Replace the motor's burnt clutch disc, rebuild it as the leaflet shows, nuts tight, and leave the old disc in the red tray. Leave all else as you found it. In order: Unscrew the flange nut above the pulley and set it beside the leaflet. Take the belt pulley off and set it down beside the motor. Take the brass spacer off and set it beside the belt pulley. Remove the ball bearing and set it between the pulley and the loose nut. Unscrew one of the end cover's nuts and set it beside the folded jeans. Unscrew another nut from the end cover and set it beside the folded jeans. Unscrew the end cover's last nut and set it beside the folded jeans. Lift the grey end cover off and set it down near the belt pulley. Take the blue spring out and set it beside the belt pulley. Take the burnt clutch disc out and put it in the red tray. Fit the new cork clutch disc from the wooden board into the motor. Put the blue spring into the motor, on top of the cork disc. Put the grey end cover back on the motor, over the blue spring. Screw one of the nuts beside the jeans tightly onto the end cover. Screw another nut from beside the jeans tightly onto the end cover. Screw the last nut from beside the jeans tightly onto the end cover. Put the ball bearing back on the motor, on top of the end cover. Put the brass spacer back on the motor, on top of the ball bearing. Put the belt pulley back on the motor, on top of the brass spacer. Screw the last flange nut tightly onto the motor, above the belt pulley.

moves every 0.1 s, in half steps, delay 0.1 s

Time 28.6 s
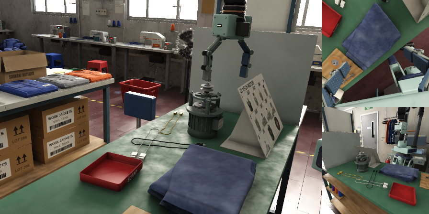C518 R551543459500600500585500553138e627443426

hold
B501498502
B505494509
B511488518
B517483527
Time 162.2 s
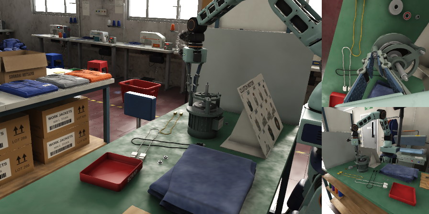C518 R540578570500600500596500528012e587469506

R499496502500394500500
R499496502500394500500
R499496502500392500500
R499496502500392500500
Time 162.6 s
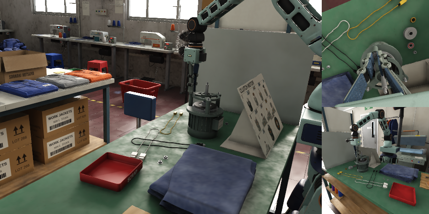C518 R540578570500600500547500588012e590467510

R499496502500394500500
R499496502499392502500
R499496502499394502500
R499496502500392500500
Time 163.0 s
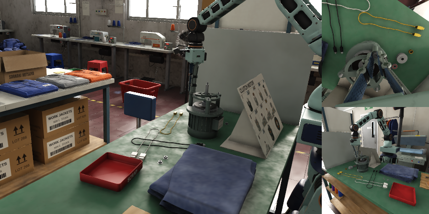C518 R540578570500600500469500595012e595467515

R499496502500394500500
R499496502500394500500
R501496503500394500500
R501496503500400500500
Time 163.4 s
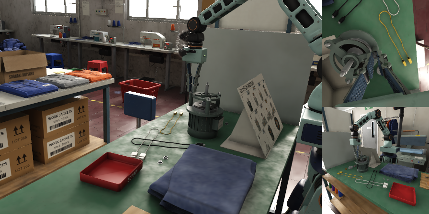C518 R540578570500600500410500544012e599466520

R501494503500438500500
R501494503499482502516e502498496
R499494502499522502500
R500494500500552500500
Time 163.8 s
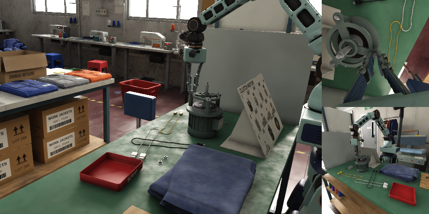C518 R540578571500600500400500498013e602467522

R501502498501580498500
R501502498500600500500
R500502500500610500500
R500500500500612500500
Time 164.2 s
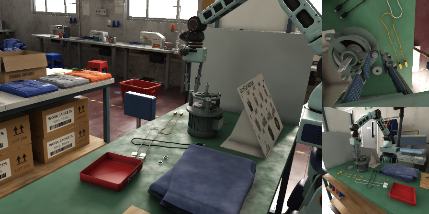C518 R540577571500600500414500551028e599466519

R500502500500610500500
R501500498500612500500
R501500498500610500500
R500500500500610500500
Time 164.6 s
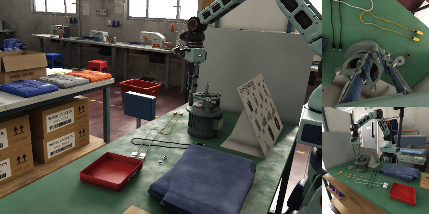C518 R540577571500600500480500598028e595466514

R500502500500612500500
R500502500500610500500
R501502498500610500500e476508477
R500500500499612502500
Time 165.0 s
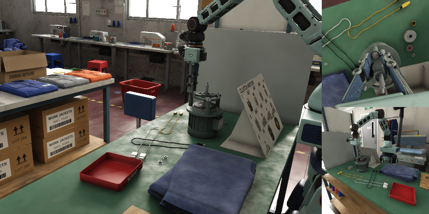C518 R540578571500600500558500581028e591467510

R500500500499612502500
R500500500500610500500
R500502500498610499500
R498500499498610499500
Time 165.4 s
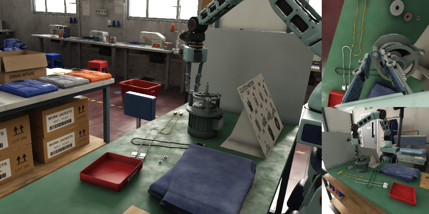C518 R540577571500600500599500510028e586469505

R500500500500612500500e473516474
R501500498500612500500
R501500498500610500500
R502502501500610500500
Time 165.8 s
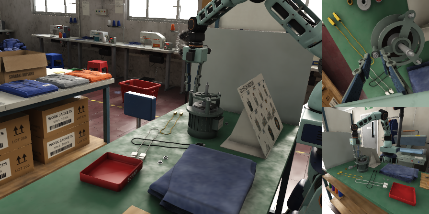C518 R540577570500600500575500433028e581472500

R500502500501610498500
R500502500499612497500
R498500499500612500500
R500500500500604500472
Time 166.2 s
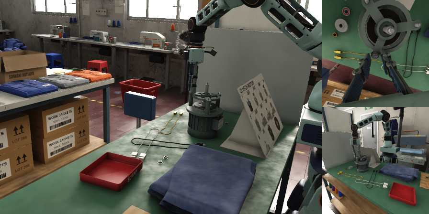C518 R540578570500600500501500400028e576476496

R500500500500564500500
R500502500500524500500
hold
hold
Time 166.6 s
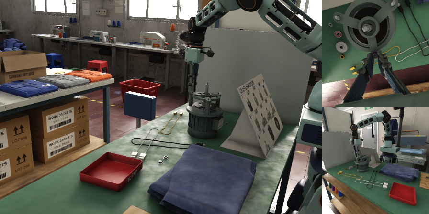C518 R540578571500600500453500412013e573478494

hold
hold
R500500500500456500500e503496504
R500500500500410500500
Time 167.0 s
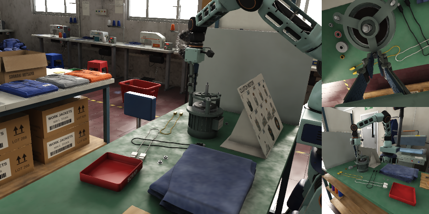C518 R540578571500600500452500412012e573478494

R500500500500392500500
R500500500500392500500
R500500500500394500500
R500500500500392500500
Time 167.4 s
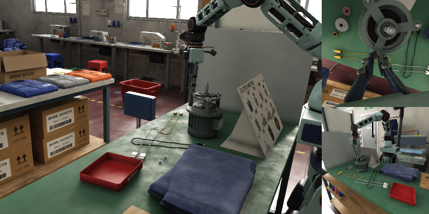C518 R540578571500600500523500403012e577475497

R500498500500392500500
R500498500500394500500
R500498500499392502500
R500498500499392502500e520488518
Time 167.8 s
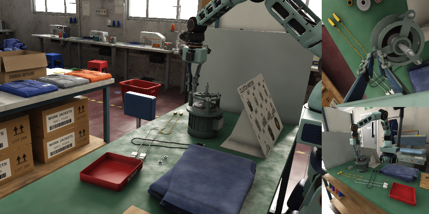C518 R540578571500600501586500449012e582471501

R500498500500392500500
R500498500500394500500
R500498500500392500500
R502498501500392500500
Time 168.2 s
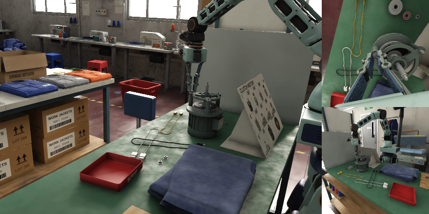C518 R540578571500600501596500526012e586469505

R502498501500394500500
R502498501500392500500
R502498501500394500500
R502498501500392500500
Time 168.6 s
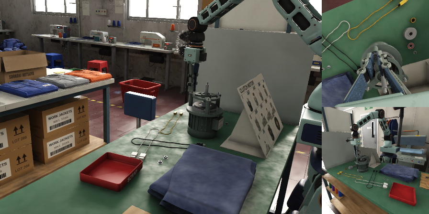C518 R540578570500600500547500588012e591467510

R502498501500392500500
R502498501500394500500
R502496501501392498500
R501496503501394498500
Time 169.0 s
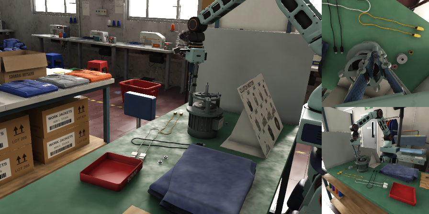C518 R540578570500600500469500595012e596466515

R501496503500392500500e515500516
R501496503500392500500
R501496503500392500500
R501496503500402500500
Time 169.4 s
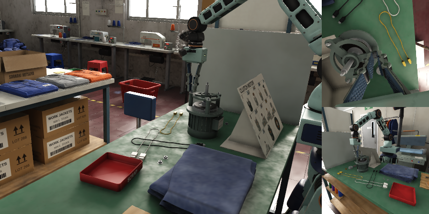C518 R540578570500600500410500543012e599466519

R501496503502438501500
R501494503502480501516
R501494503500522500500
R501494503500554500500
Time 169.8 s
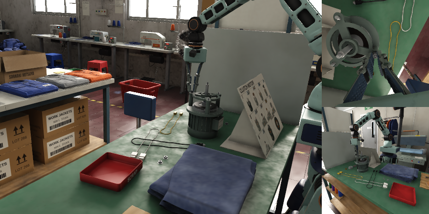C518 R540578570500600500400500497012e602466522

R499502497500582500500
R499502497500600500500
R501502498500610500500
R500500500500610500500
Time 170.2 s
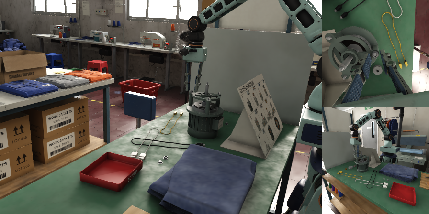C518 R540577571500600500414500551028e599466519

R500500500500612500500
R500500500500610500500
R501502498500610500500
R498502499500610500500e475504474
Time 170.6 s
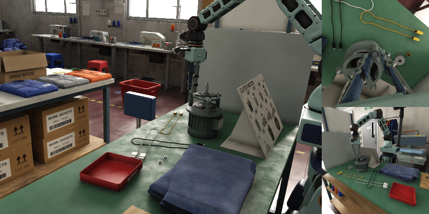C518 R540577571500600500480500598028e595466514

R500502500500610500500
R500500500500610500500
R500500500500610500500
R500500500500612500500
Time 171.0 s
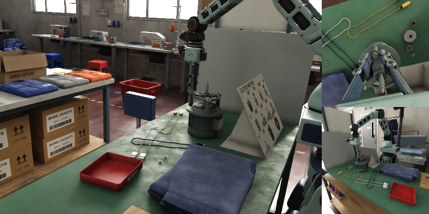C518 R540577571500600500558500581028e590467509

R500502500500612500500
R500502500500612500500
R500502500500612500500
R500500500500610500500e475514474
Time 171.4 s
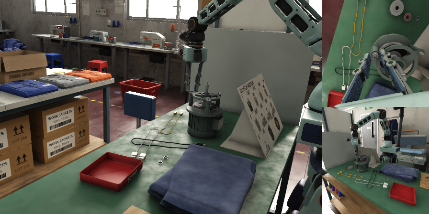C518 R540577571500600500599500510028e586469505

R501500498500610500500
R499502497500610500500
R500502500500610500500
R500502500500610500500
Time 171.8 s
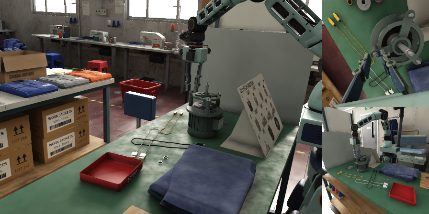C518 R540577570500600500575500433028e581472500

R500500500500610500500
R500500500500610500500
R500500500500610500500e475526479
R500502500498604499472
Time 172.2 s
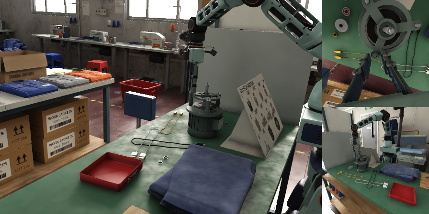C518 R540577571500600500501500400028e576475496

R500502500500566500500
R500500500500526500500
hold
R500500500
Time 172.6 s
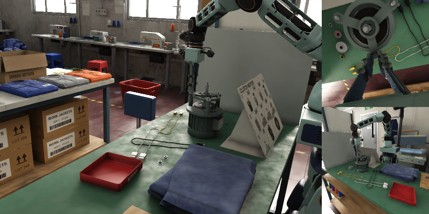C518 R540578571500600500452500412013e573479493

hold
hold
hold
hold
R500500500500456500500
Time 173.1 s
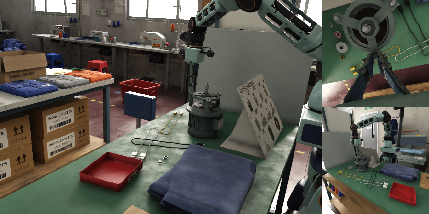C518 R540578571500600500452500412012e573479493

R500500500500412500500
R500500500500396500500
R500500500500396500500
R500498500500394500500
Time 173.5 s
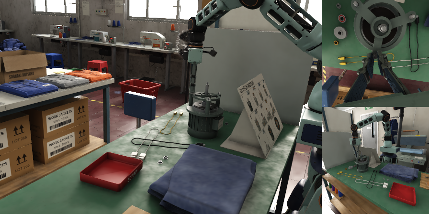C518 R540578571500600500502500400012e576476496

R500498500500394500500
R500498500499396502500e519484516
R500498500499396502500
R500498500500396500500
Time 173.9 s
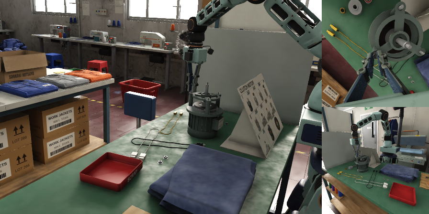C518 R540578571500600500572500431012e580472500

R500498500500396500500
R500498500500396500500
R501498498500394500500
R501498498500396500500
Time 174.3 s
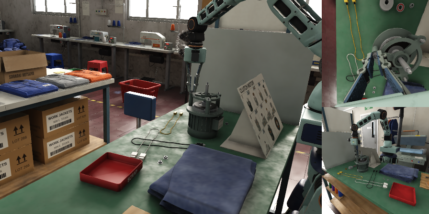C518 R540578571500600500600500502012e585469504

R500498500500396500500
R502498501500394500500
R502498501500394500500
R502498501500396500500
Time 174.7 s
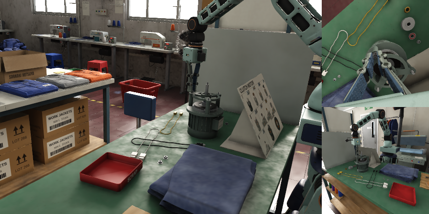C518 R540578571500600500569500572012e590467509

R502498501500396500500
R502496501500396500500
R502496501500396500500e513498515
R502496501500396500500
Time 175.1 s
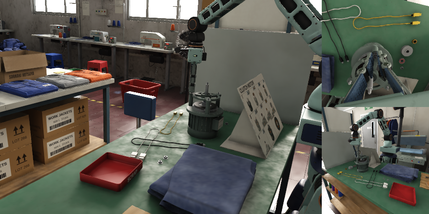C518 R540578570500600500498500600012e594466514

R502496501501396498500
R501496503501396498500
R501498503500396500500
R502500501500394500500
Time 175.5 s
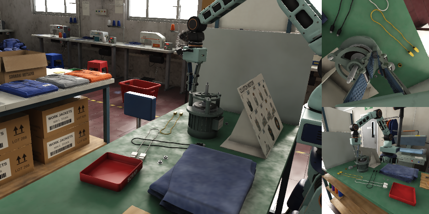C518 R540577570500600500428500570012e597466517

R502500501500400500500
R501496503500424500500
R501494503500450500500
R501496503502476501500
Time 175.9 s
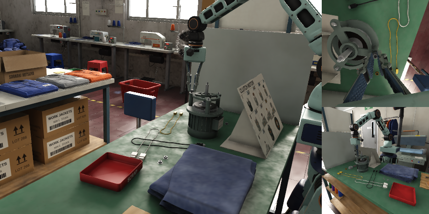C518 R540577570500600500400500507012e601466521

hold
hold
R501490503
R499480497500504500500
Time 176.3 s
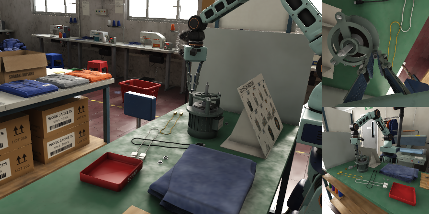C518 R540576570500600500400500495012e602466522

R492466474500510500500
R480462444500516500500
R472476415501518498500
R465498401498518499500
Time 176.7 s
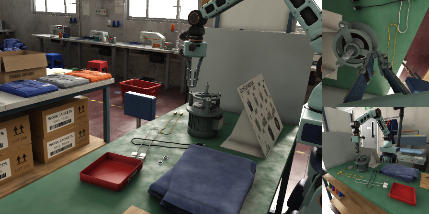C518 R538570565499600501400499502012e603462517

R463518398498518499500
R464532399498518499500
R468546405500518500500
R470560415499518502500
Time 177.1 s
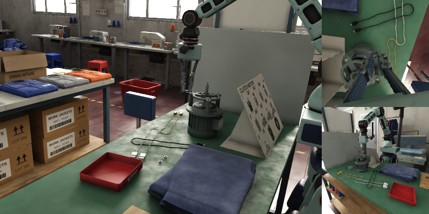C518 R531573543501600500401500515012e599460508

R472570420499518502500
R473574423499516502500
R473574423499516502500
R472576424499518502500e449532469
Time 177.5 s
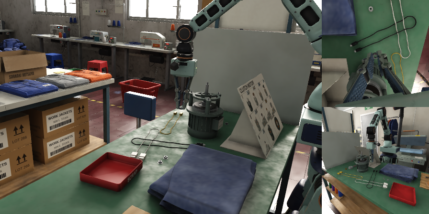C518 R524587525500600501404500528012e591464503

R474576425500518500500
R475578428500518500500
R480586444499518502500
R488594465499516502500
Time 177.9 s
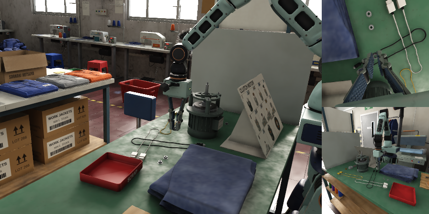C518 R519604509501600500409500541012e579472496

R494584484499514502500
R497564496499510502500
R500542500
R502526501500502500500
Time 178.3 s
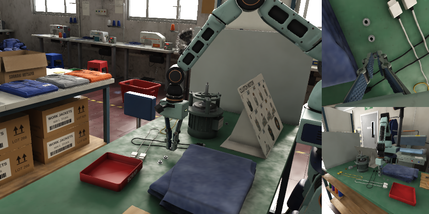C518 R517622504500600500414500550012e571482495

R500510500
R500502500
hold
hold
R500500500500500500511
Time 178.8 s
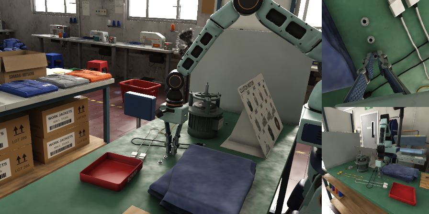C518 R517625505500600500414500551012e569485495

hold
hold
hold
R500484500500504500500
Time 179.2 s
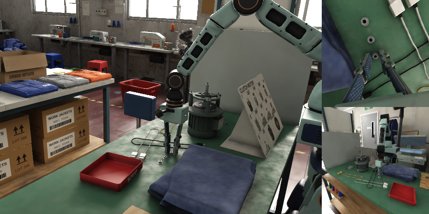C518 R517625505500600500414500551023e569485495

R500456500500512500500
R502432501500522500500
R503418504500532500500
R509416513500536500537
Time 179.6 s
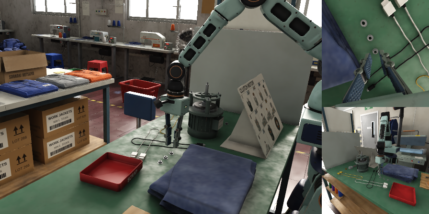C518 R517614505500600500421500561023e573479493

R519420529500538500500
R531426542500538500500
R532430549500538500500e542458496
R536430550499536497500
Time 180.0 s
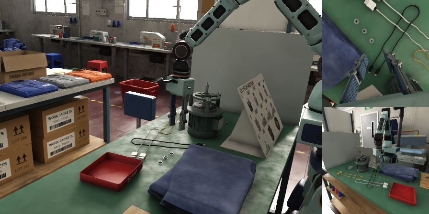C518 R522597512499600500442499581053e582468492

R534430550499536497500
R535430552501538498500
R534432550501536498500
R534432550500536500500
